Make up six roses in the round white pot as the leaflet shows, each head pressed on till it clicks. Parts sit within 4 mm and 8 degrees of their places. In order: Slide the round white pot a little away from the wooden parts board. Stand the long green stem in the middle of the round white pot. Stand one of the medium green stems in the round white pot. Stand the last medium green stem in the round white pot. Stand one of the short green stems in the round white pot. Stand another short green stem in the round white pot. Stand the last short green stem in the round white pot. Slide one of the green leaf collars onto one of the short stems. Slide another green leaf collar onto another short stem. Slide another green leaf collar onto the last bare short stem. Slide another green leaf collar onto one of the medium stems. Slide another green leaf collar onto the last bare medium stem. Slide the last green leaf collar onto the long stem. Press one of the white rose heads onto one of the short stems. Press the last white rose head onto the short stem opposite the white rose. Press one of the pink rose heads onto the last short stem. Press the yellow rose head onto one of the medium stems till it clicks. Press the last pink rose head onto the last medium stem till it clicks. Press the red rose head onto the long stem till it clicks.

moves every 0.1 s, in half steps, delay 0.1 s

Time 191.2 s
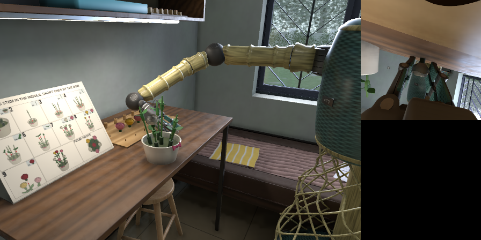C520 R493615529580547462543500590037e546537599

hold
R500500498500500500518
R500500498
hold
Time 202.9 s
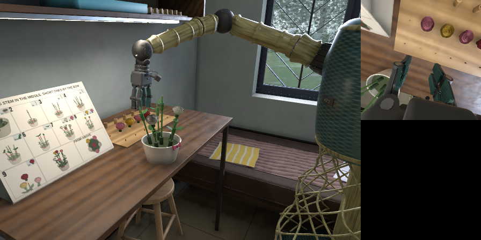C520 R456586528495600496546506589055e553496601

R413558525505500497500e455556438
R418554522504500499500e459558439
R426548521504500499500
R445536514
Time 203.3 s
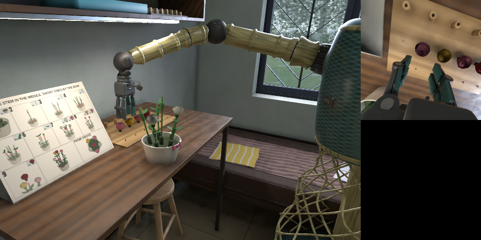C520 R436599535500600499546501589055e542511585

R464526509
R483510504502500502500
hold
hold
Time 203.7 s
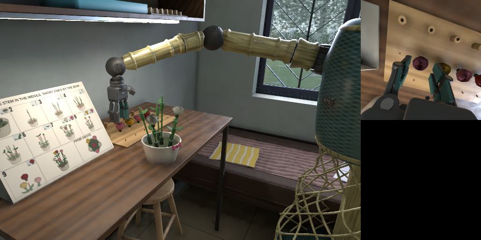C520 R431603537500600500546500589055e539516580

R500500498
R500502498
R498514498
R498526498
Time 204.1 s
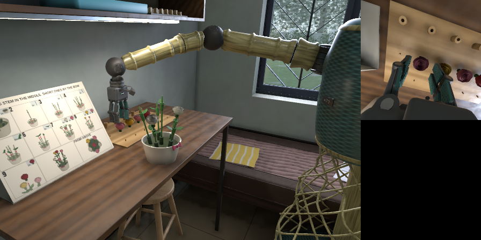C520 R431604536500600500546500589055e539515580

R498536500
R500540500
R500536500
R500526498
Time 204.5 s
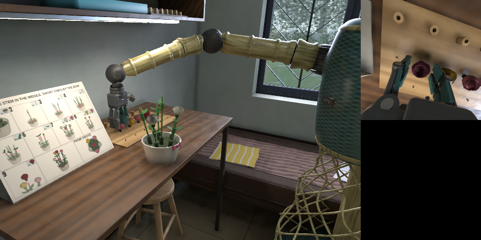C520 R431612536500600500546500589055e538520578

R502512498e501510504
R502504500e501510506
Re500504502
hold
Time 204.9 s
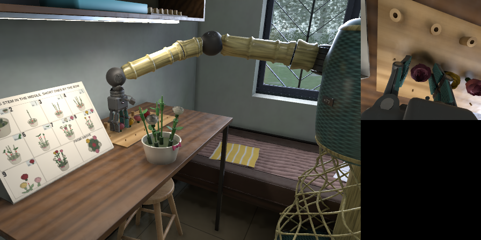C520 R431614537500600500546500589055e538522579

hold
R500498498500500500460
R500498498500500500460
R500500500500500500460
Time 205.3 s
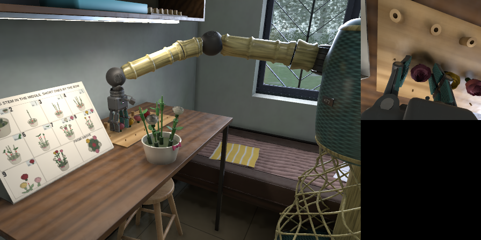C520 R431614536500600500546500589041e538522579

R502498500500500500460
R502496500
R500480498
R500460498
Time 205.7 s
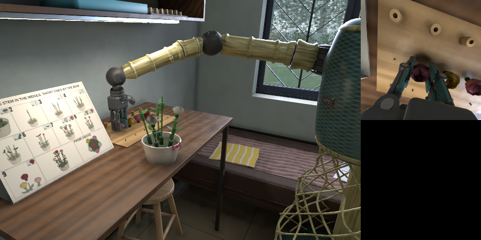C520 R431613537500600500546500589036e538521579

R509438493502500502500
R521426485e513452520
R537420471502500502500e518442525
R551422457504500503500e524434526
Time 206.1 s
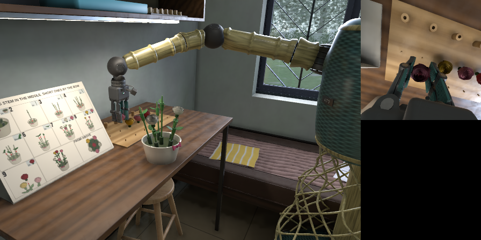C520 R435598533498600501546500589036e541510583

R564426449504500503500e527430524
R571430444504500503500e525434520
R574434442504500503500e526438516
R574436440504500503500e525440510
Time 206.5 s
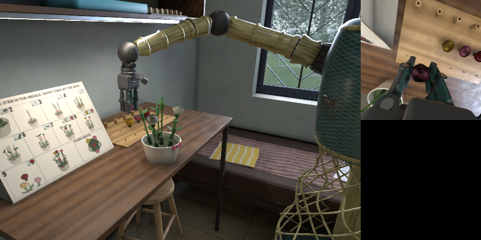C520 R449583522494600504546499589036e547495588

R572438440504500503500e524444504
R572438440503500505500e523442497
R570436440503500505500e523442493
R570432438505500505500e522444489
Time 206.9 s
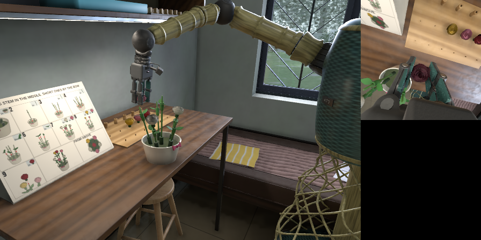C520 R463571511491599506546499589036e551486589

R566430437505500505500e519446483
R562428437504500503500e520446477
R558428436504500503500e519448470
R557428434503500505500e517448466
